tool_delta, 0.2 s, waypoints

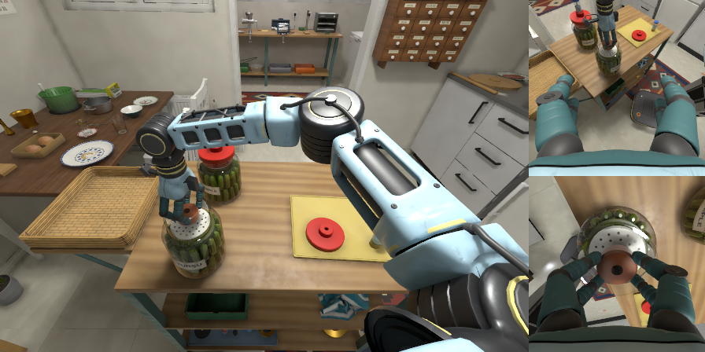R -192 438 364, 0 100 0, 31 0 95, 37, tips 19 -27 130, 19 27 131, -19 27 131, -19 -26 131. L -406 226 79, 56 60 56, 72 -3 -69, 112, tips 19 66 131, 19 -66 131, -19 -66 131, -19 66 131. Base. Head -31 41. Camera 652, 1 66 75, 100 -2 0

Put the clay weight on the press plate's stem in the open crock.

R500501513500500500485t499514496i501477493m501477492r501523492 L500500500500500500500 B500500500
